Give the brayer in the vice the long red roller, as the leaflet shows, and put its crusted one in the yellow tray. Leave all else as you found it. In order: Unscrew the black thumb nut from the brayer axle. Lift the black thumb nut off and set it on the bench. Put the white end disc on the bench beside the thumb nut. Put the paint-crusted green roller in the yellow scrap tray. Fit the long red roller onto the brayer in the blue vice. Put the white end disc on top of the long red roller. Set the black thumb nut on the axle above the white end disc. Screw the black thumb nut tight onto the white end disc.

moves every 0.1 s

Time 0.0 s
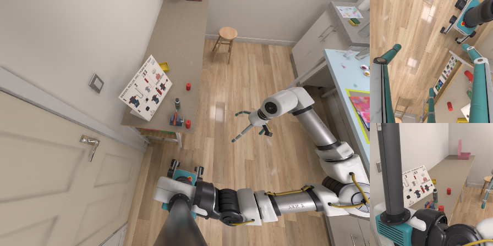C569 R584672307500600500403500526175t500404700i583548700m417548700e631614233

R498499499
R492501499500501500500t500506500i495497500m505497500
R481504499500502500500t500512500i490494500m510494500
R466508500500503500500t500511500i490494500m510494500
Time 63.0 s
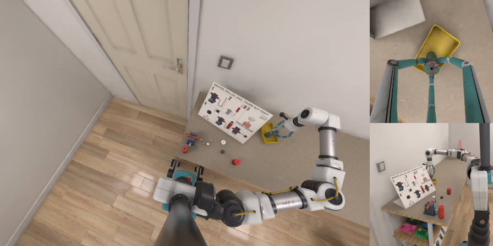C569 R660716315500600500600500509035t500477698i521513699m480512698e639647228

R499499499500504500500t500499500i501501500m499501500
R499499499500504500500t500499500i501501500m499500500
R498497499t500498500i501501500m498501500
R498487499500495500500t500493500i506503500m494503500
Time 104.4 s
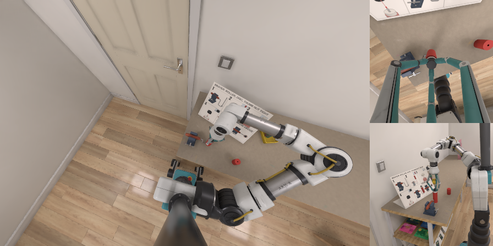C569 R543698298500600500515500401022t500483698i516509699m485509699e621614259

R499498499500573500500
R499499499500573500500
R499499499500573500500e495485492
R498499500500572500500
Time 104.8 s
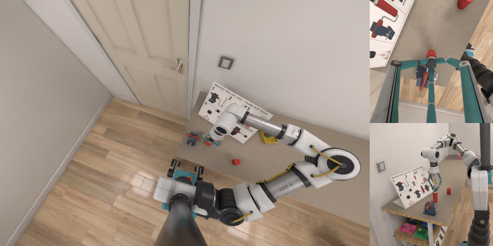C569 R543698298500600500437500422022t500483699i515508698m485509699e619608257

R498498499500572500500
R498498499500573500500e492482492
R499498500500573500500
R499498500500569500500
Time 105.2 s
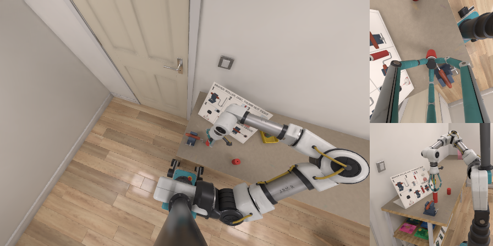C569 R543698298500600500401500484022t500483699i516508699m485509699e616602255

R498499500500550500500
R499499500500528500500
hold
Ri484494494
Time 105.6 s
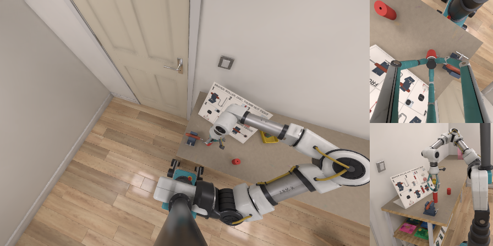C569 R543698299500600500407500537022t500483699i516508699m485509699e615599254

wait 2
Rt500505498i492497497m507495497
Rt500499500i500499500m501500500
R498498499i501500500m499500500
Rt500499500i501501500m498501500
Rt500499500i501501500m498501500
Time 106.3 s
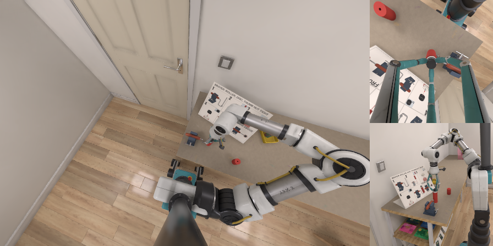C569 R543698298500600500407500538028t500480699i518509699m483510699e615599254

Rt500498500i501501500
hold
Ri501501500m499501500
R499499499500488500500t500499500m498501500e502504499
R499499499500467500500t500499500i501501500
R499499500500448500500t500499501i501501501
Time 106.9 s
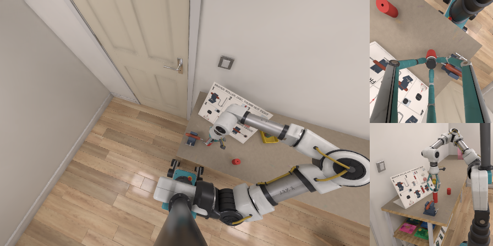C569 R543698298500600500403500525031t500478699i519511699m481511699e615599254

R499500500500438500500t500499501m499500501e511520505
R499499500500434499500
R498499499500432500500
R499499499500431500500e510519504
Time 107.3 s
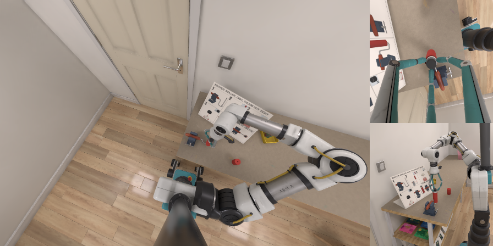C569 R543698298500600500411500454034t500477700i520511700m480511700e618605256

R499499499500431500500
R499499499501431500500
R498499499501432500500e507518504
R499500499500432500500
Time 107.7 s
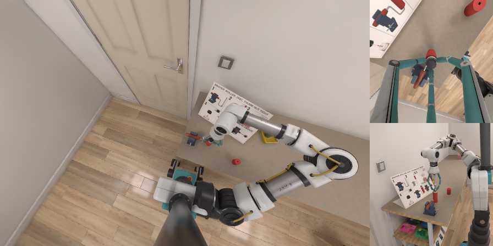C569 R543698298499600500470500405034t500477700i520511700m480511700e621611258

R499499499500432499500
R499499500500431500500e506516503
R499499500500431500500
R499499499500431500500
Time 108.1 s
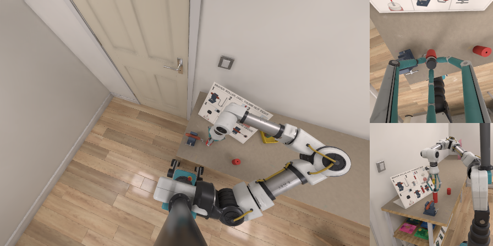C569 R543698298500600500546500411034t500477700i520511700m480511700e622616260

R498499499500432500500e507515502
R498499499500432500500
R499499499500432500500
R499499500500431500500e505514502
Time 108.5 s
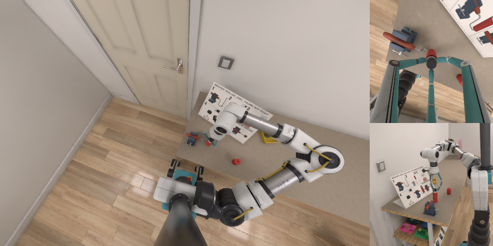C569 R543698298500600500595500470034t500477700i520511700m480511700e623621262

R499499500500431500500
R498499499500431500500
R498499499500432500500e504514502
R499499499500432500500
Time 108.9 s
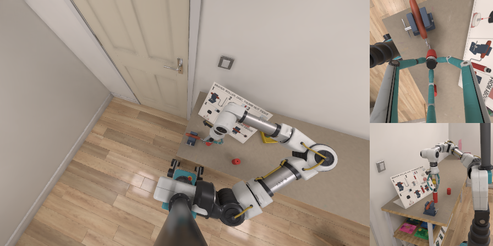C569 R543698298500600500588500547034t500477700i520511700m480511700e624625264

R499499500500431500500e505511500
R499499499500431500500
R499499499500431500500
R498499499500432500500e503512501
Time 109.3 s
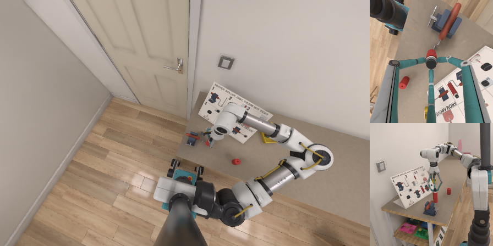C569 R543698298500600500529500596034t500477700i520511700m480511700e624629265

R498499500500432500500
R498499499500431500500
R499499499500431500500e502512501
R499499499500443500500
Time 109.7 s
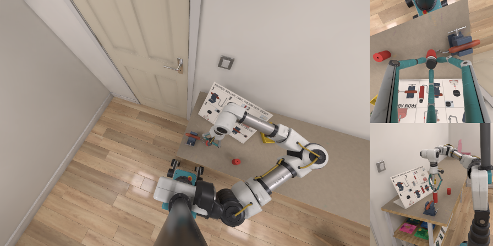C569 R543698298500600500462500593034t500477700i520511700m480511700e624633266

R499499499500464500500
hold
hold
hold
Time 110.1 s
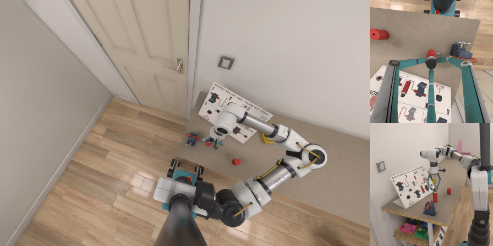C569 R543698298500600500428500569034t500477700i520511700m480511700e624633266

hold
R499499500500502500500t500504500i497499500m503498500
R499499500500504500500t500503499i497498499m504498499
R499499500500506500500t500507498i491495497m509495497
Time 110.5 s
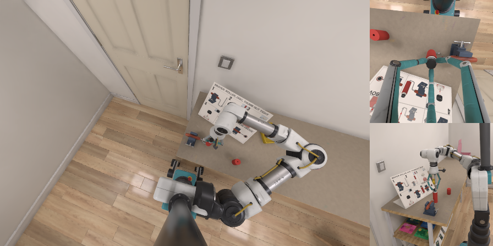C569 R543698298500600500430500571027t500480699i517510699m483509699e624633266

R499499499500509499500t500501500i499500500m501500500
R498499499500527499500t500505499i494497499m506497499
R498499499500547500500t500510497i488493496m512493496e502493494
R498499499500563500500t500513495i483491493m516489493
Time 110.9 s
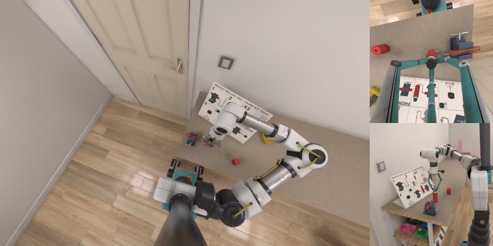C569 R543698298500600500450500587023t500482699i516508699m485509699e624632266

R499499499500570500500t500513496i484492494
R499499499500572500500e502490493
R499498500500572500500i484492494m515489494
R498498500500573500500e501488492
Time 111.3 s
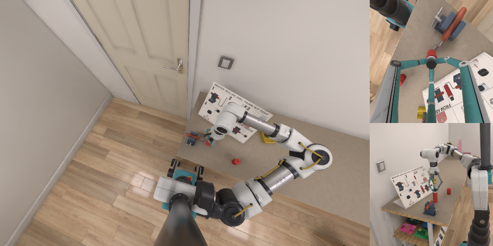C569 R543699298500600500538500593022t500483699i515508699m486509699e624629265

R498499500500573500500
R498498500500573500500e500487492
R499498499500573499500
R498499499500573499500
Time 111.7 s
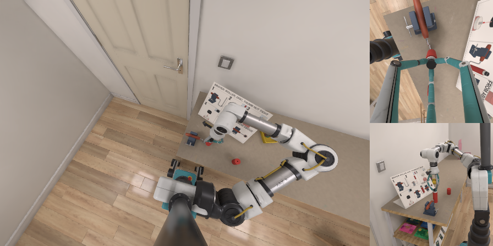C569 R543699298500600499594500534022t500483699i515508698m485509699e624625263

R499499499500573499500e501489492
R499499500501573500500
R499498500501573500500
R499498500500572500500e500489492
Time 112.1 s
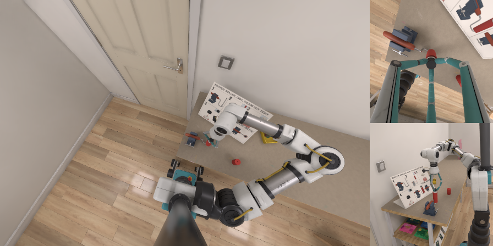C569 R543698298500600500588500453022t500483699i515508698m485509699e623620261

R498499500500572500500
R498499500500573500500e498485492
R499499499500573500500
R499498499500573500500
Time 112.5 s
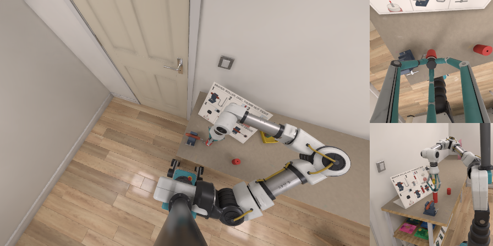C569 R543699298499600500525500403022t500483698i515509698m485509699e622616260

R499498499500573500500e496486492
R499499499500573499500
R498499500500573499500t500511496i484493494m515488493e495483493
R498498500500572500500
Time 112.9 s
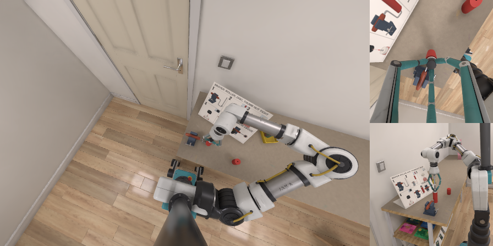C569 R543698298500600500445500416022t500483698i515509699m485509699e620610258

R499498500500572500500e495483491
R499498499500573500500
R499498499500573500500
R499499499500573500500e492482491
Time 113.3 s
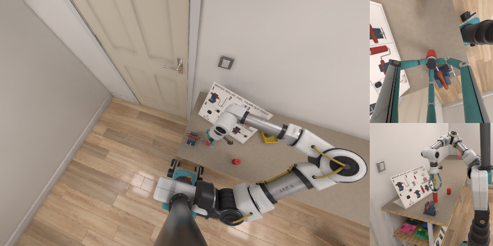C569 R543699298500600500401500484022t500483698i515509698m485508699e618604256

R499499500500569500500
R499498500500550500500
hold
R499498500500511500500
